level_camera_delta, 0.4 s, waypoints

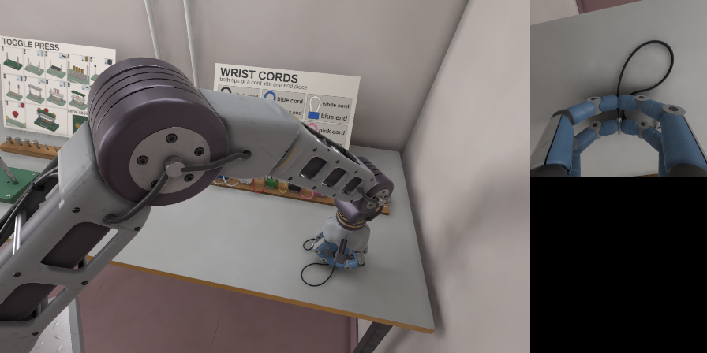R 189 616 397, 1 100 4, -94 0 35, 0, tips 18 -7 131, 18 6 130, -18 10 130, -18 -9 130. Camera 622, 2 67 74, 100 -3 0

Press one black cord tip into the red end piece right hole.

R500474500500500499500t500513491i500482488m500481488r500519487
